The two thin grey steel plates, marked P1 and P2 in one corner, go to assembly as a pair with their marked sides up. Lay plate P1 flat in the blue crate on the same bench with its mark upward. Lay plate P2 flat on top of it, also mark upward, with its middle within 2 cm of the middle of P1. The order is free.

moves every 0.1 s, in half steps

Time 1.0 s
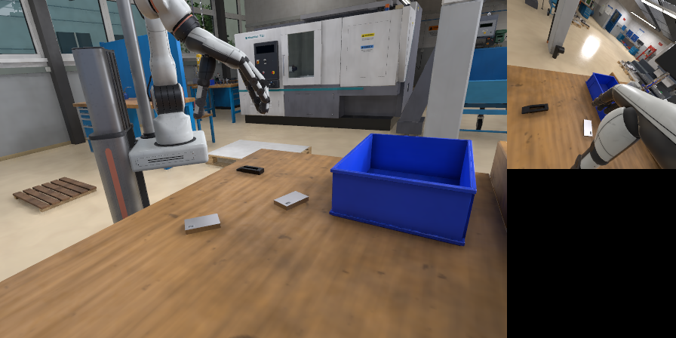C520 R481529435500600500598500521136t521485675i530648677m506649678r482650673l460647646e417441518

R499498502
hold
Ri501500500m501500500r500485502l500497502
Ri503500500m502500500r501441491l502469509
Rm503500500r502416458l509424494
Ri503501500r503429424l510413454
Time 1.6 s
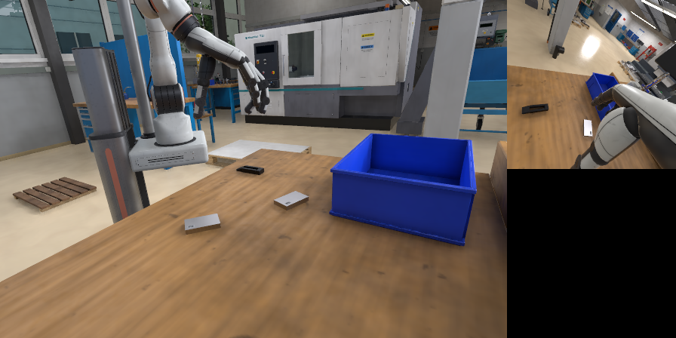C520 R481529435500600500598500521136t521485675i532648677m507649678r483609671l461627654e417441518

Rr501467433l506445433
Rr501494465l502484452
Rl500502479
Ri500499500r501500498l501502493
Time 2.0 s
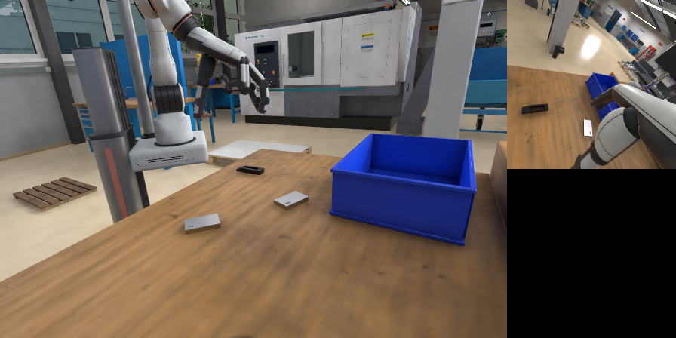C520 R481529435500600500598500521136t521484675i534648677m509649678r485557596l469554590e417441518

R504504501500506500500t500506502i500494501m500494500l501501495
R506508500500516500500t500511502i500489501m500488500
R509514498498526499500t500511501i500493499m500488500
R513516499496532499500t500511500i500496498m500488500
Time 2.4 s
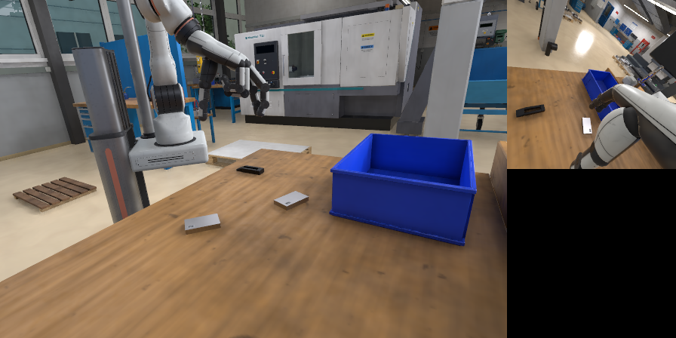C520 R482531435500600500600500510121t522494677i534635679m509638678r486557594l470555585e416441520

R515518500496536499500t500509499i500494498m500488500
R513518499497538497500t500511500i500489500m500488500
R513518499497538497500t500511500i500488500m500495500
R513518497495536497500t500509501i500496501m500496500r500501498l500500498
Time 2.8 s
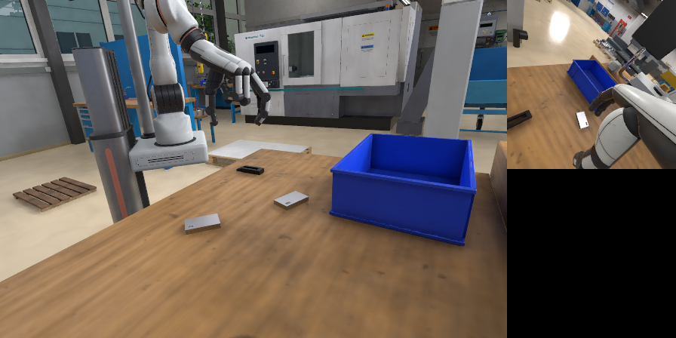C520 R486535434501600499598499482097t522507677i533625678m509625678r486557594l470555585e415440526

R515518498495536497500t500501500i500499500r500501500l500500499
R515518498497538497500t500499500i500499500m500499500
R513518497496538499500t500510500i500493500m500495500r500500498l501500499
R515518498496536499500t500501500i500499500m500498500r500499500l501500501
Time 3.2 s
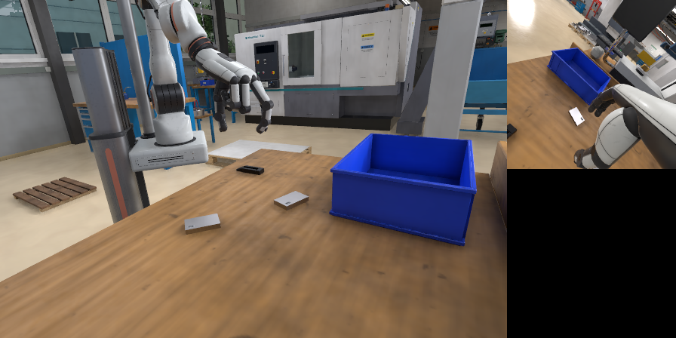C520 R489540433502600498589497455090t522511677i533622678m509623678r486557594l470555584e413439531

R515518500498536499500t500505500i500498500m500496500r500500499l501500500
R515520498498538499500t500496500i500502500m500501500r500500501l500500501
R513518497499536498500
R513514497499532498500
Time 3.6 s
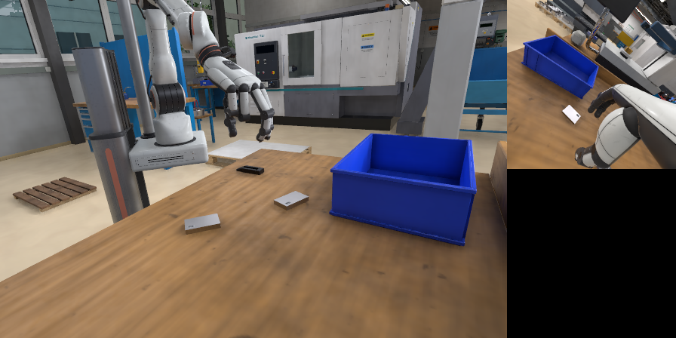C520 R492544432502600498574497433087t522513677i534621678m509621678r486557593l470555584e413439532

R513514499498530499500
R513514499498528499500
R513514499498526499500
R513514499498526499500
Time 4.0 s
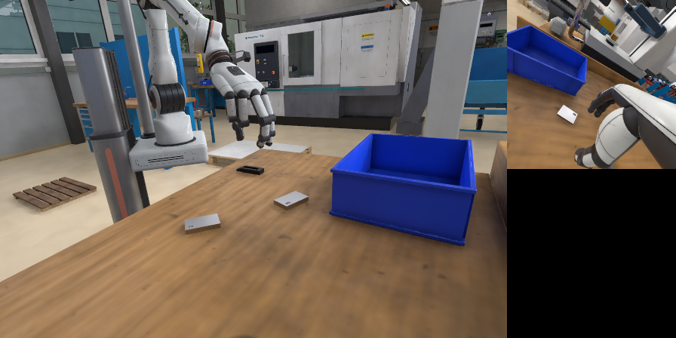C520 R494547431502600498557497418088t522512677i533621678m509622678r486557594l470555584e414439531

R511516499498528499500
R511516497500528500500
R513516497500532500500
R513518497499536502500
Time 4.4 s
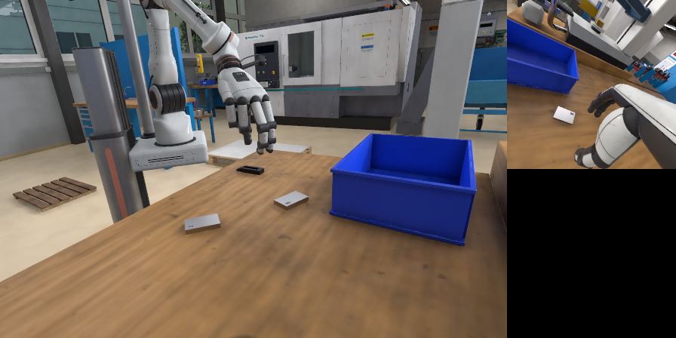C520 R497551431502600498540497409088t522512677i533621678m509622678r486557594l470555584e417440529

R515518498498536499500
R516518496498536499500
R514520495500536500500
R516520496500538500500
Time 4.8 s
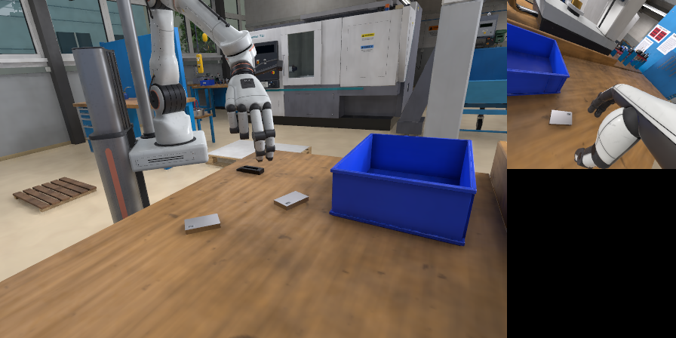C520 R500555429502600497511497401088t522512677i533621678m509622678r486557594l470555584e424441524

R515520498500538500500
R515520498500536500500
R513520497500536500500
R514520495500536500500
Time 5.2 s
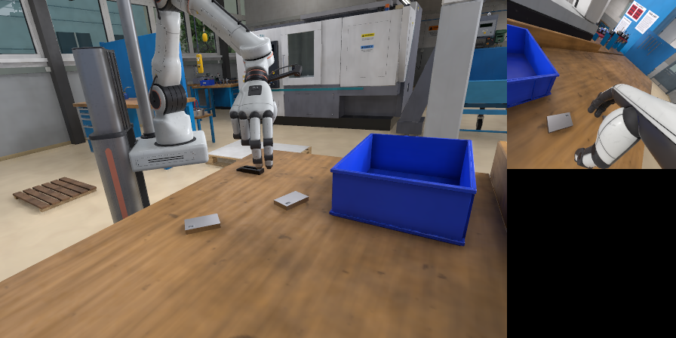C520 R503560429502600497482497402088t522512677i533621678m509622678r486557594l470555584e433444519

R514520495500536500500
R513520497501536502500
R515520498501536502500
R516520496502536501500
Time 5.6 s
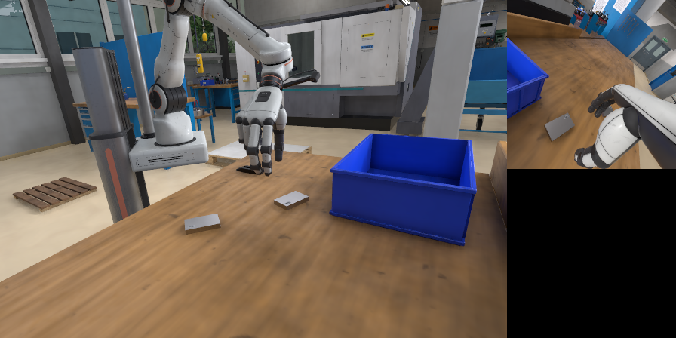C520 R507564428501600497455498411088t522512677i533621678m509622678r486557594l470555584e444449513

R514520495502536501500
R513520497501536502500
R513520497501536502500
R514518495502536501500
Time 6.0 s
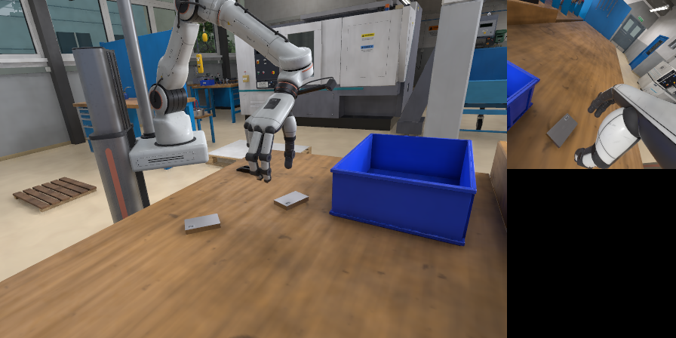C520 R510569427499600498432498427088t522512677i533621678m509622678r486557594l470555584e454456507

R511516497502530501500
R507512498500522500500
R502506499500512500500
R500500500
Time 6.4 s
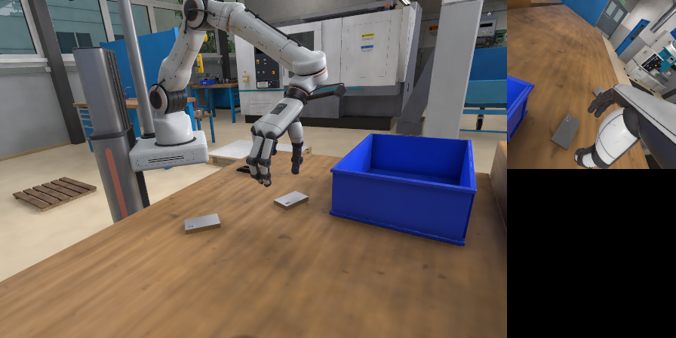C520 R512572426499600499420498440088t522512677i533621678m509622678r486557594l470555584e460462503

hold
hold
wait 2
R497496503
hold
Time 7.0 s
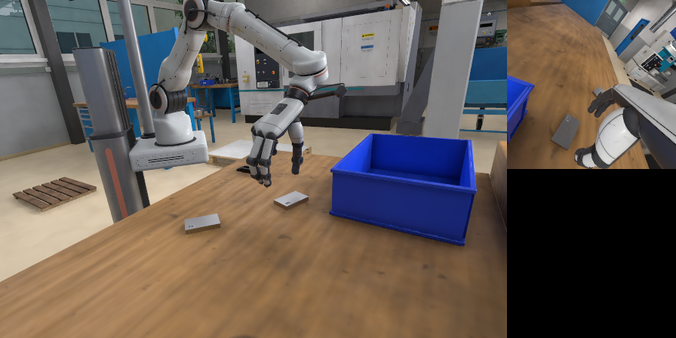C520 R512572426499600499420498440088t522512677i533621678m509622678r486557594l470555584e460462503

hold
R498498501
hold
R500500500
R512516487
R526536472
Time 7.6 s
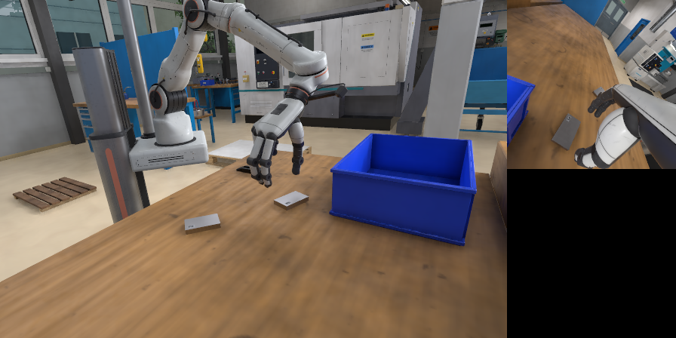C520 R513573425499600499420498440088t522512677i533621678m509622678r486557594l470555584e461463502

R529548468
R523550475
R512540487498502499500
R503528497
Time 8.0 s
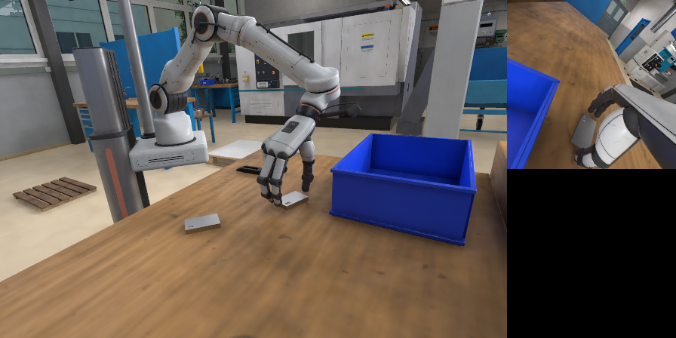C520 R518583419498600500420498441088t522512677i533621678m509622678r486557594l470555584e468473496

R499516502
R498510501
R498508501
Rt500499500
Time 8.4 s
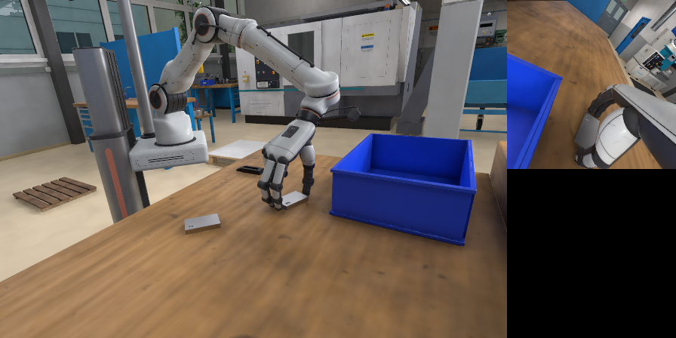C520 R518585419499600499420499441088t521512677i533621678m509622678r486557594l470555584e468473496

Rt501499499
hold
Rt501500500i500499500m500498500
Rt501506501i500496500m500495500
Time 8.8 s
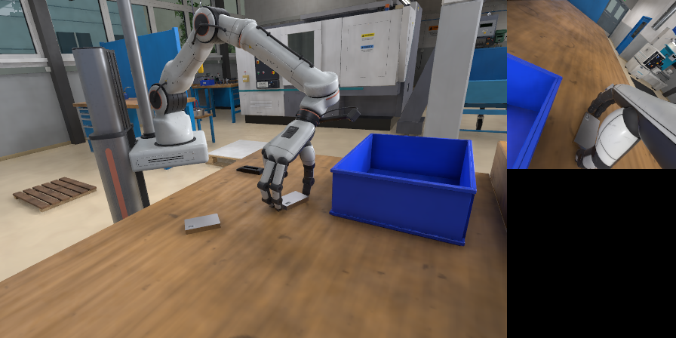C520 R518586419500600499420499441088t521512676i533621678m509622678r486557594l470555584e468473496

hold
R497506503t501505500i500496500m500495500
Ri500496500m500495500
Ri500496500m501500500
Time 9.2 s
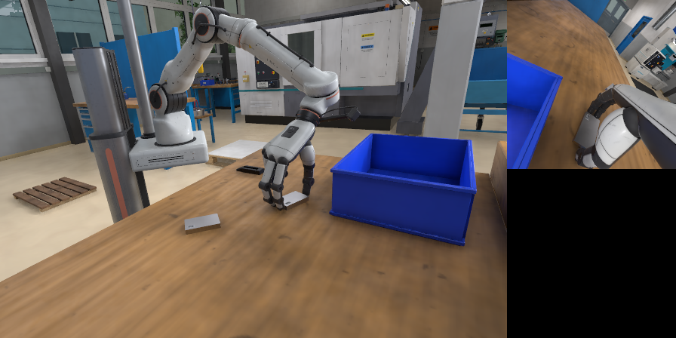C520 R518586419500600499420499441082t521513677i533617678m509616678r486557594l470555584e468473496

Rt500505500i500496500m500501500
Ri500500499
Rt500506500
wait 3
Rt501505500i500498500m500498499
Rt501517499i499492500m500492499r500501497l501501498
Rt502529497i499486499m500487497r500500496l501501496
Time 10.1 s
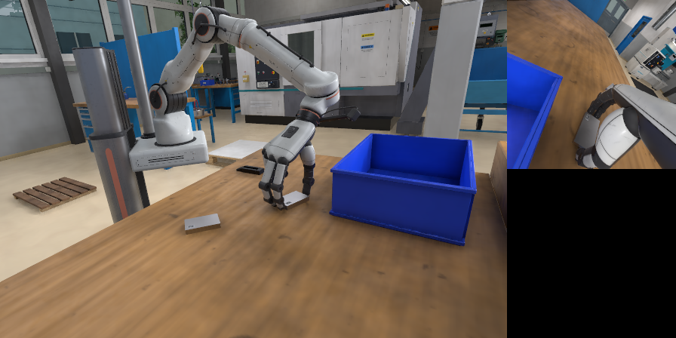C520 R518586419500600499419499441081t521513676i534616678m509616678r486557593l470555584e468473496

Rt502534496i499485499m500486498r500500496
Rr500500496l501501496
R496500501t503534495i499484498m500485497r500500496l501501497
R496492501r500501496l501501497
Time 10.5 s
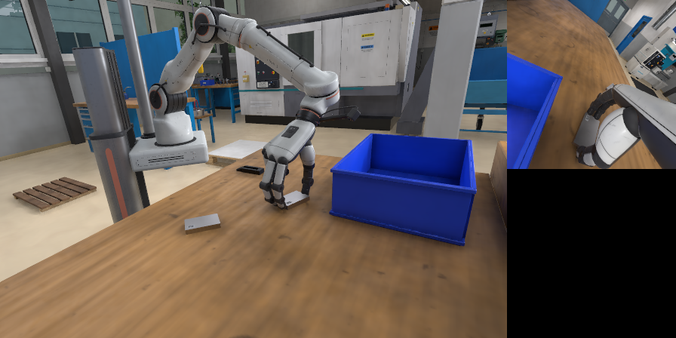C520 R518586419500600499419499441074t521517677i534613678m509613678r486557588l470557579e468473496

R496480501i499483498r500501496l500501497
R498466501r500501496l500501497
R499452502
R499446502r499501496l500501497
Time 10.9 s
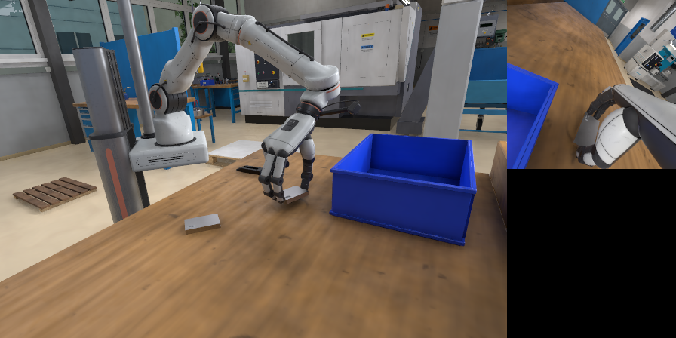C520 R518580419499600499419498441074t521517677i534612678m509613677r486558583l470558575e466471497

R498460501
R498482501
Rr500502499l500500499
hold
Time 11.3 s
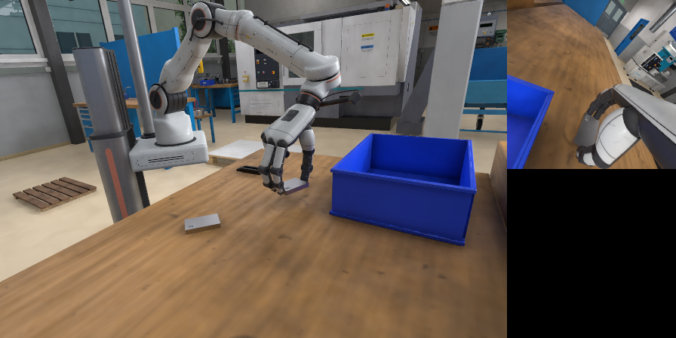C520 R518575419498600499420498441074t521517677i534612678m509613677r486559580l469559573e465469498

R499492502500498500500
R510472501499494498500
R525446498499488498500
R538420497495482495500
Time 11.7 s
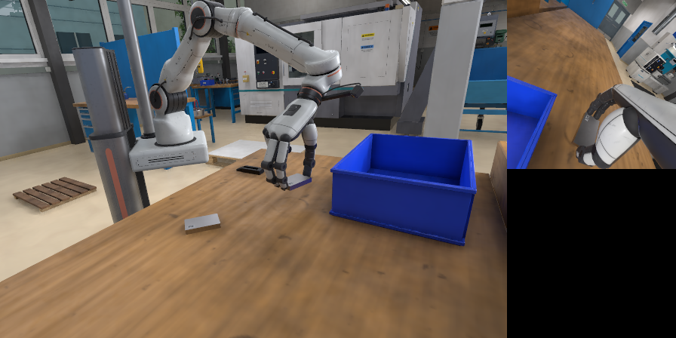C520 R521570419499600498422498437074t521517677i534612678m509613677r486560580l469559573e465468499

R544408497492478492500
R549406496488474489500
R550414497487472488500
R554430498483470485500
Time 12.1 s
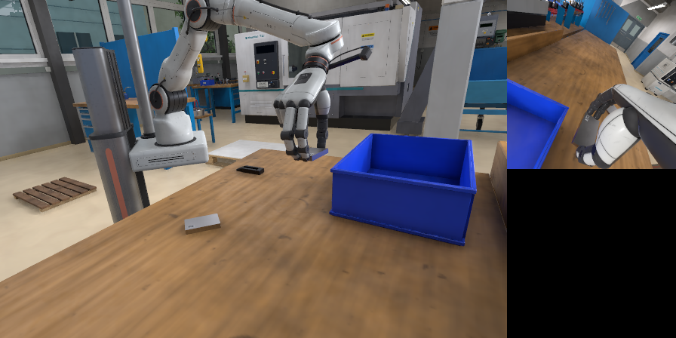C520 R530554418506600492434498425074t521517677i534612678m509613677r486560580l469559573e460461505

R554448498483472485500
R561464497485470488500
R567472495486466492500
R570480492490464497500
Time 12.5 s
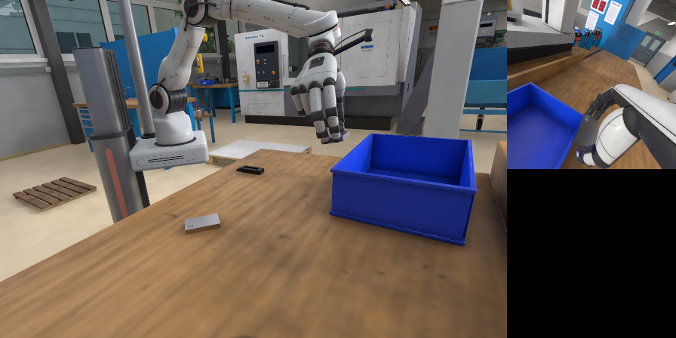C520 R546543416518597483455493411074t521517677i534612678m509613677r486560580l469559573e459458508

R573486490493464502500
R573494490498466508500
R572502492503466511500
R569514489507468514500
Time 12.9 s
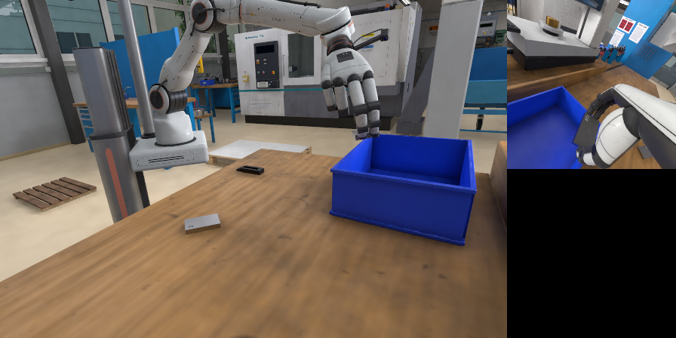C520 R561542414516598486478490403074t521517677i534612678m509613677r486560580l469559573e466465505

R565526490506470516500
R565546490509470515500
R567564491509470513500
R559582488508472510500
